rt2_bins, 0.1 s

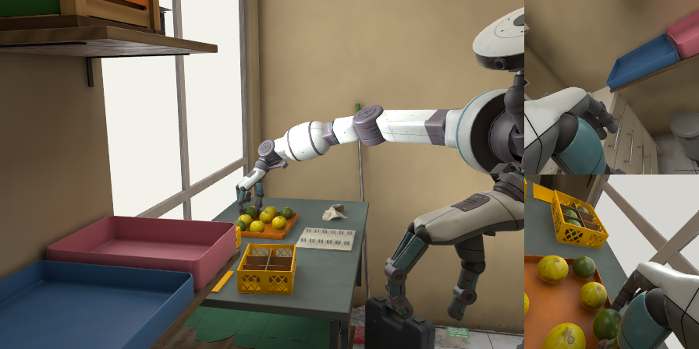R 751 -801 56, 3 1 -100, 87 49 3, 28, tips 21 24 153, 22 90 155, 9 55 83. L 537 488 273, 20 3 -98, -97 -13 -21, 59, tips 21 -18 154, 34 -97 155, 9 -98 155. Base. Camera 788 1089 574, -5 -98 -19, -100 5 -2

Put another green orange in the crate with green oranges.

0 130 133 144 128 129 128 227 128 128 128 128 128 128 128 128 127 128 128 128 128 128 128 127 128 128 128 128 128 128 128 128 128 128 128 128
